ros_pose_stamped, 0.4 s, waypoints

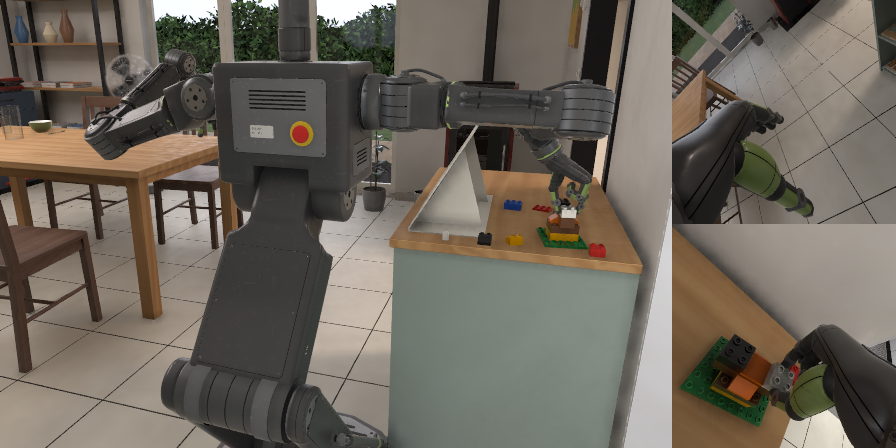R 330 -551 898, 0 0 -100, 17 -99 0, 13, tips 15 28 124, 15 67 125, 7 45 63, -10 43 56, -22 42 51. L 386 446 1028, 0 0 -100, -100 0 0, 96, tips 15 12 123, 21 -106 124, 4 -106 125, -13 -107 122, -28 -104 102. Base. Camera -1017 -465 1265, 89 33 -31, 35 -94 0
right_pose: {position: {x: 0.3304, y: -0.5505, z: 0.8982}, orientation: {x: -0.996, y: -0.086, z: -0.001, w: 0.000}}
right_gripper: {position: 0.0132}
right_thumb: {thumb_x: 0.0147, thumb_y: 0.0276, thumb_z: 0.1239}
right_index: {index_x: 0.0147, index_y: 0.0670, index_z: 0.1252}
right_middle: {middle_x: 0.0069, middle_y: 0.0445, middle_z: 0.0632}
right_ring: {ring_x: -0.0101, ring_y: 0.0432, ring_z: 0.0561}
right_little: {little_x: -0.0224, little_y: 0.0421, little_z: 0.0513}
left_pose: {position: {x: 0.3859, y: 0.4457, z: 1.0276}, orientation: {x: 0.707, y: -0.707, z: 0.001, w: 0.001}}
left_gripper: {position: 0.0960}
left_thumb: {thumb_x: 0.0151, thumb_y: 0.0120, thumb_z: 0.1231}
left_index: {index_x: 0.0211, index_y: -0.1056, index_z: 0.1242}
left_middle: {middle_x: 0.0040, middle_y: -0.1062, middle_z: 0.1253}
left_ring: {ring_x: -0.0125, ring_y: -0.1069, ring_z: 0.1215}
left_little: {little_x: -0.0281, little_y: -0.1044, little_z: 0.1022}
base: {forward: 0.0000, left: 0.0000, turn_left: 0.000}

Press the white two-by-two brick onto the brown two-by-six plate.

right_pose: {position: {x: 0.3269, y: -0.5485, z: 0.8844}, orientation: {x: -0.996, y: -0.085, z: 0.004, w: 0.003}}
right_gripper: {position: 0.0000}
right_thumb: {thumb_x: 0.0191, thumb_y: 0.0648, thumb_z: 0.1074}
right_index: {index_x: 0.0224, index_y: 0.0287, index_z: 0.1068}
right_middle: {middle_x: 0.0069, middle_y: 0.0446, middle_z: 0.0632}
right_ring: {ring_x: -0.0101, ring_y: 0.0433, ring_z: 0.0553}
right_little: {little_x: -0.0221, little_y: 0.0421, little_z: 0.0514}
left_pose: {position: {x: 0.3862, y: 0.4453, z: 1.0277}, orientation: {x: 0.707, y: -0.707, z: 0.001, w: 0.001}}
base: {forward: 0.0001, left: 0.0002, turn_left: 0.000}
